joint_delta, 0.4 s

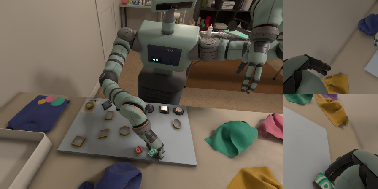R joints 84 17 -38 65 85 -84 11, 644 68 28, 0 0 -100, 46 89 0, 28, tips 13 19 105, 18 59 105, 3 60 105. L joints 98 95 -34 118 133 -118 90, 479 292 306, 0 0 -100, -100 0 0, 81, tips 13 10 103, 18 -89 104, 3 -90 105. Torso joints 117. Base. Camera 925 90 560, -73 -20 -66, -28 96 2

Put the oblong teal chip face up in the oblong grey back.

R500500500499499502499476t500507500i500495500m500492500 L500500500500500500499500 B500500500
